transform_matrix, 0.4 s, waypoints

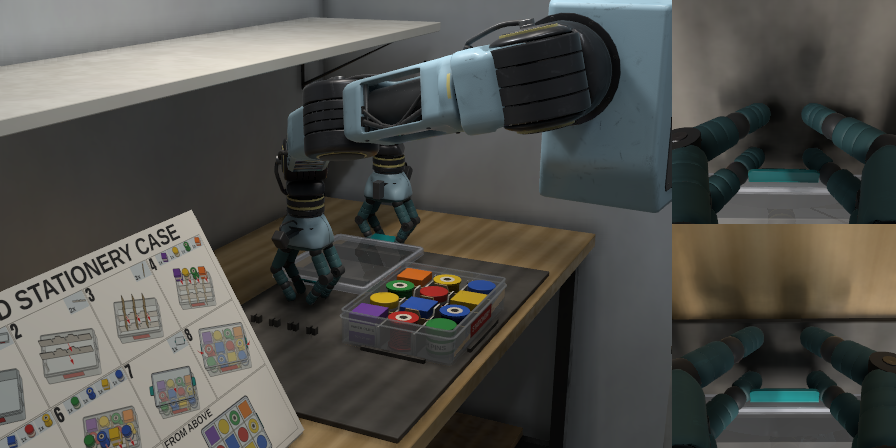R 570 -295 30, 0 1 -100, -99 -10 0, 24, tips 19 -21 130, 19 19 129, -19 25 131, -19 -25 131. L 540 5 29, 0 0 -100, 99 11 0, 20, tips 19 19 129, 19 -17 129, -19 -22 130, -19 22 130. Base. Camera -291 1129 580, 54 -79 -30, -83 -56 -1
right matrix: 0.104 -0.995 0.001 0.570 -0.995 -0.104 0.006 -0.295 -0.006 -0.002 -1.000 0.030; gripper: 0.024; thumb: 0.019 -0.021 0.130; index: 0.019 0.019 0.129; middle: -0.019 0.025 0.131; ring: -0.019 -0.025 0.131
left matrix: -0.107 0.994 0.002 0.540 0.994 0.107 0.000 0.005 0.000 0.002 -1.000 0.029; gripper: 0.020; thumb: 0.019 0.019 0.129; index: 0.019 -0.017 0.129; middle: -0.019 -0.022 0.130; ring: -0.019 0.022 0.130
base: 0.000 0.000 0.000

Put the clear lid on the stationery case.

right matrix: 0.105 -0.995 -0.005 0.570 -0.995 -0.105 0.000 -0.294 -0.001 0.004 -1.000 0.051; gripper: 0.023; index: 0.019 0.018 0.129; middle: -0.019 0.018 0.129; ring: -0.019 -0.018 0.129
left matrix: -0.118 0.993 0.002 0.539 0.993 0.118 -0.001 0.004 -0.001 0.002 -1.000 0.051; gripper: 0.030; thumb: 0.019 0.023 0.132; index: 0.019 -0.023 0.132; middle: -0.019 -0.024 0.131; ring: -0.019 0.023 0.131
